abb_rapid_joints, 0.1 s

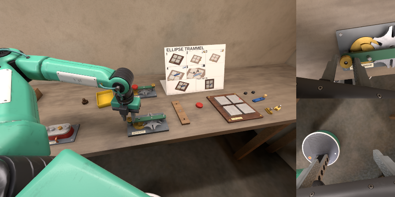R joints 19 129 13 105 -43 108 -159, 340 -449 1261, 0 0 -100, 0 -100 0, 110. L joints 112 62 -108 137 -82 84 -92, 393 250 918, 1 0 -100, 26 -96 0, 31. Torso joints 534. Base. Head 24 41. Camera 130 34 1333, 68 31 -66, 41 -91 0
T_ROB_R: MoveAbsJ [18.5,128.9,13.0,104.7,-42.8,108.0,-159.4], vmax, fine, tool0;
T_ROB_R: g_MoveTo 110.0;
T_ROB_L: MoveAbsJ [112.3,62.1,-108.5,137.0,-82.4,83.6,-92.0], vmax, fine, tool0;
T_ROB_L: g_MoveTo 31.5;
Set_torso [534.1];
Set_base [0.0,0.0,0.0];
Set_head [24.1,41.3];

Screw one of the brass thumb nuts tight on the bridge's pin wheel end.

T_ROB_L: MoveAbsJ [113.0,61.7,-109.4,136.9,-82.3,83.2,-65.4], vmax, fine, tool0;
Set_head [24.0,41.3];
